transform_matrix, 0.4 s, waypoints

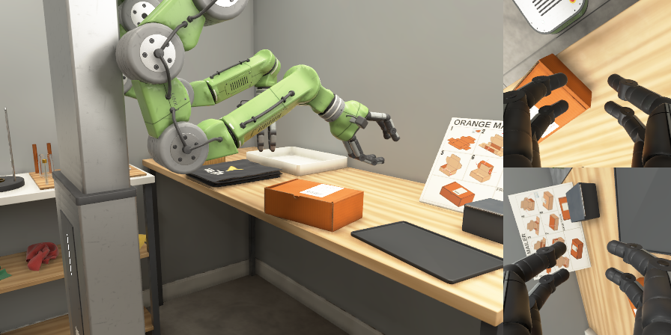R 484 -283 1054, 77 -27 -57, -54 19 -82, 45, tips 18 -31 147, 18 31 147, -18 30 146, -18 -31 146. L 445 135 1007, -4 -7 -100, 53 85 -9, 45, tips 18 30 147, 18 -30 146, -18 -31 147, -18 30 147. Base. Camera -310 -919 1211, 54 82 -21, 83 -55 -1
right matrix: -0.331 -0.543 0.772 0.484 -0.944 0.189 -0.272 -0.283 0.002 -0.818 -0.575 1.054; gripper: 0.045; thumb: 0.018 -0.031 0.147; index: 0.018 0.031 0.147; middle: -0.018 0.030 0.146; ring: -0.018 -0.031 0.146
left matrix: -0.850 0.525 -0.044 0.445 0.527 0.847 -0.075 0.135 -0.002 -0.087 -0.996 1.007; gripper: 0.045; thumb: 0.018 0.030 0.147; index: 0.018 -0.030 0.146; middle: -0.018 -0.031 0.147; ring: -0.018 0.030 0.147
base: 0.000 0.000 0.000

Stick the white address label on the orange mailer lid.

right matrix: -0.332 -0.542 0.772 0.483 -0.943 0.190 -0.272 -0.284 0.001 -0.818 -0.575 1.056; thumb: 0.018 -0.030 0.146; index: 0.018 0.031 0.146; middle: -0.018 0.031 0.146
left matrix: -0.850 0.525 -0.044 0.445 0.527 0.847 -0.074 0.136 -0.002 -0.086 -0.996 1.007; thumb: 0.018 0.031 0.147; middle: -0.018 -0.030 0.147
